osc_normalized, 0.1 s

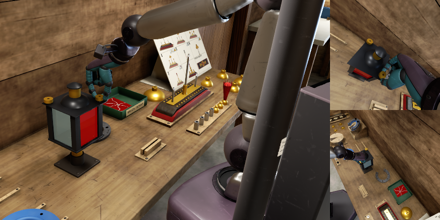R 485 140 233, 0 0 -100, 96 27 0, 9, tips 10 29 124, 19 61 125, 7 45 70, -10 42 61, -21 40 56. Camera -295 596 665, 65 -60 -46, -64 -76 8

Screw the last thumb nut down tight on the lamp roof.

[0.000, 0.000, 0.000, 0.000, 0.000, 0.000, 1.00, -0.006, -0.034, 0.010, -0.007, 0.029, 0.009, 0.000, 0.000, 0.000, 0.000, 0.000, 0.000, 0.000, 0.000, 0.000]
